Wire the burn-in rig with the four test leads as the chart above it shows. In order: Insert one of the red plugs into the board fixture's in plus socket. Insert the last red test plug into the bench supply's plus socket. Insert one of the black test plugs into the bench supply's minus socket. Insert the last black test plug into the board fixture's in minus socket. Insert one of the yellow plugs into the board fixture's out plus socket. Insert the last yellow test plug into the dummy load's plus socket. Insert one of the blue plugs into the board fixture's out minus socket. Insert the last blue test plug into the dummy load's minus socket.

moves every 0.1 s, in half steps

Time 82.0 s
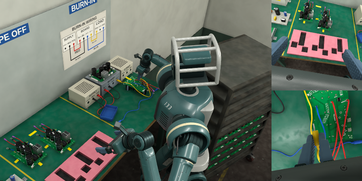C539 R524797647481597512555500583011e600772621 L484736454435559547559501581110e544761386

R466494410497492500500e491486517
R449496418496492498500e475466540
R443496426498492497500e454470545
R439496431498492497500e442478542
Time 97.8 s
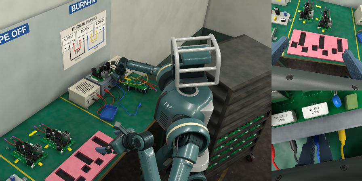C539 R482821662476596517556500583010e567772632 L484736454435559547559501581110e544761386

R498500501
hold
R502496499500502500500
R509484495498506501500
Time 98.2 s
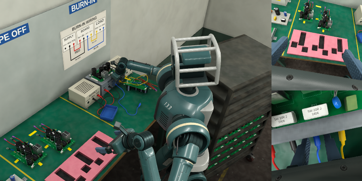C539 R482821663476596517556500583028e567772632 L484736454435559547559501581110e544761386

R522468486497510500504
R544458459496514488500
R564458433494516476505e526484508
R572472417497512467500
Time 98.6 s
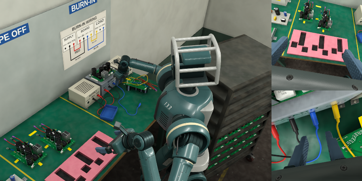C539 R490813655485597516564497577035e572770633 L484736454435559547559501581110e544761386

R573488408498512461500e508474514
R575500407502526466500e507462520
R578508407505546474504e510454523
R572516419510564490500e516458518
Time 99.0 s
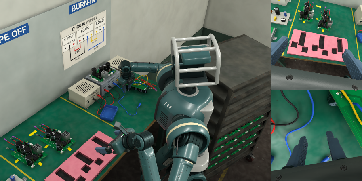C539 R506812635510598518575481563039e575763636 L484736454435559547559501581110e544761386

R566522429517578502500e521456517
R559524439520586513500e522470509
R552524447523588520500e531506491
R544524456522588526500e539536475
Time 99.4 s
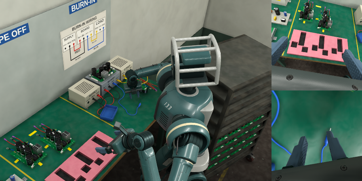C539 R519817622516596524598482507039e580759637 L484736454435559547559501581110e544761386

R538522463520580525500e534524482
R529516475513560520500e521510489
R518512484508540514500
R507506492505520506500
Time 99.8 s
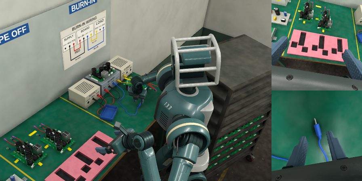C539 R525820616513595527592499461039e586763634 L484736454435559547559501581110e544761386

R502502499501508502500
R500500500
hold
R500500500500498500497
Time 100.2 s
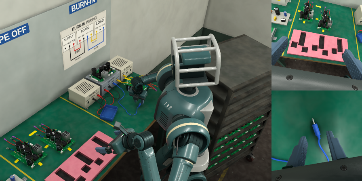C539 R525821616513595528591500458039e586764633 L484736454435559547559501581110e544761386

R501506504500494500500
R503514508500490500490
R506526511500486500500
R507536512500484500500
